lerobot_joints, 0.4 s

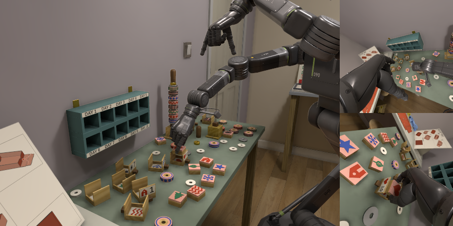R joints 81 7 -107 43 94 -29 -26, 673 -23 63, 25 -16 -95, 53 85 0, 25, tips 15 18 124, 16 72 126, 7 45 62, -10 42 56, -22 41 51. L joints 102 13 -64 81 61 -103 59, 541 21 450, 0 0 -100, -100 0 0, 72, tips 15 12 123, 15 -105 124, 6 -43 74, -10 -40 66, -21 -39 59. Torso joints 308. Base. Camera 855 898 499, -15 -95 -29, -99 16 -1
{"right_j1.pos": 80.7, "right_j2.pos": 6.9, "right_j3.pos": -106.9, "right_j4.pos": 43.4, "right_j5.pos": 94.3, "right_j6.pos": -29.1, "right_j7.pos": -25.8, "right_grip.pos": 26, "right_thumb_x.pos": 15.2, "right_thumb_y.pos": 18.5, "right_thumb_z.pos": 124.2, "right_index_x.pos": 15.9, "right_index_y.pos": 72.1, "right_index_z.pos": 125.6, "right_middle_x.pos": 6.6, "right_middle_y.pos": 44.8, "right_middle_z.pos": 62.5, "right_ring_x.pos": -10.4, "right_ring_y.pos": 41.9, "right_ring_z.pos": 56.1, "right_little_x.pos": -21.9, "right_little_y.pos": 41.4, "right_little_z.pos": 51.1, "left_j1.pos": 102.3, "left_j2.pos": 13.1, "left_j3.pos": -63.9, "left_j4.pos": 81.1, "left_j5.pos": 60.7, "left_j6.pos": -103.5, "left_j7.pos": 58.5, "left_grip.pos": 75, "left_thumb_x.pos": 15.1, "left_thumb_y.pos": 12.3, "left_thumb_z.pos": 123.0, "left_index_x.pos": 15.5, "left_index_y.pos": -105.5, "left_index_z.pos": 123.8, "left_middle_x.pos": 6.0, "left_middle_y.pos": -43.3, "left_middle_z.pos": 74.0, "left_ring_x.pos": -9.7, "left_ring_y.pos": -40.1, "left_ring_z.pos": 66.2, "left_little_x.pos": -21.1, "left_little_y.pos": -38.7, "left_little_z.pos": 59.4, "t1.pos": 307.7, "forward.pos": 0.0, "left.pos": 0.0, "turn_left.pos": 0.0}

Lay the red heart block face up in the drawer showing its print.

{"right_j1.pos": 76.3, "right_j2.pos": 4.5, "right_j3.pos": -104.5, "right_j4.pos": 37.5, "right_j5.pos": 95.3, "right_j6.pos": -27.8, "right_j7.pos": -31.3, "right_grip.pos": 10, "right_thumb_x.pos": 16.2, "right_thumb_y.pos": 33.6, "right_thumb_z.pos": 121.4, "right_index_x.pos": 17.3, "right_index_y.pos": 56.9, "right_index_z.pos": 122.4, "right_middle_x.pos": 6.6, "right_middle_y.pos": 44.9, "right_middle_z.pos": 62.4, "right_ring_x.pos": -10.6, "right_ring_y.pos": 42.1, "right_ring_z.pos": 56.0, "right_little_x.pos": -21.4, "right_little_y.pos": 41.4, "right_little_z.pos": 50.9, "left_j1.pos": 102.3, "left_j2.pos": 13.1, "left_j3.pos": -63.9, "left_j4.pos": 81.2, "left_j5.pos": 60.7, "left_j6.pos": -103.5, "left_j7.pos": 58.6, "left_grip.pos": 75, "left_thumb_x.pos": 15.0, "left_thumb_y.pos": 11.9, "left_thumb_z.pos": 123.1, "left_index_x.pos": 15.7, "left_index_y.pos": -105.6, "left_index_z.pos": 124.2, "left_middle_x.pos": 6.0, "left_middle_y.pos": -43.3, "left_middle_z.pos": 73.9, "left_ring_x.pos": -9.8, "left_ring_y.pos": -40.2, "left_ring_z.pos": 66.2, "left_little_x.pos": -20.9, "left_little_y.pos": -38.7, "left_little_z.pos": 59.3, "t1.pos": 307.8, "forward.pos": -0.1, "left.pos": 0.0, "turn_left.pos": 0.0}
